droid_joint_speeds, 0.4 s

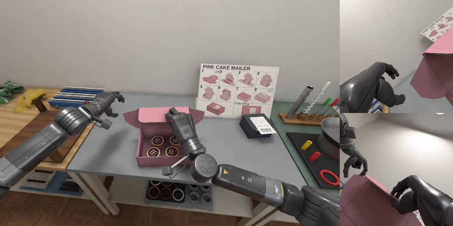R joints 40 34 -68 115 -54 -49 88, 523 -27 978, 87 26 -41, 37 20 91, 9, tips 16 35 124, 25 58 126, 6 59 127, -10 43 56, -22 42 51. L joints 48 46 -48 98 29 -31 33, 631 197 953, 55 -21 -81, -75 29 -59, 52, tips 15 -13 125, 24 -80 125, 6 -80 126, -10 -40 66, -21 -39 60. Torso joints 284. Base. Head -3 39. Camera 100 -3 1382, 75 -4 -66, -5 -100 0

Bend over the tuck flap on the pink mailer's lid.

[-0.04, -0.04, -0.06, -0.08, -0.10, -0.06, -0.17, 0.44, -0.003, -0.060, 0.001, -0.004, 0.073, -0.007, 0.004, 0.076, -0.007, 0.001, -0.005, 0.021, -0.002, -0.002, 0.010, 0.00, 0.00, 0.00, 0.00, 0.00, 0.00, 0.00, 0.46, 0.000, 0.000, 0.000, 0.000, 0.000, 0.000, 0.000, 0.000, 0.000, 0.000, 0.000, 0.000, 0.000, 0.000, 0.000, 0.000, 0.000, 0.000, 0.000, 0.00, 0.00]
